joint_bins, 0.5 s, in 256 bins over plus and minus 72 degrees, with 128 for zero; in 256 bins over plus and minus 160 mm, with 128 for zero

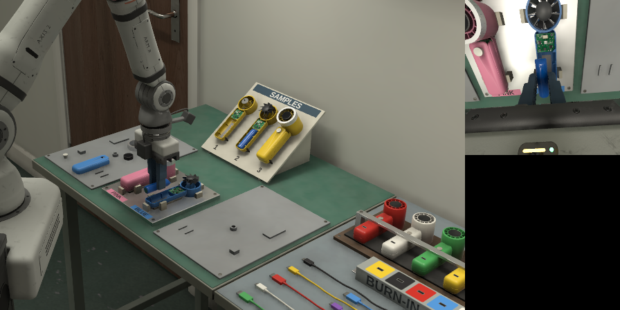R joints 46 38 125 0 17 2, 354 -302 63, 0 0 -100, -75 -66 0, 18. Torso joints 550. Base. Camera -1230 -451 942, 89 -1 -45, 0 -100 2

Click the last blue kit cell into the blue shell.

130 130 128 128 126 126 30 128 128 128 128
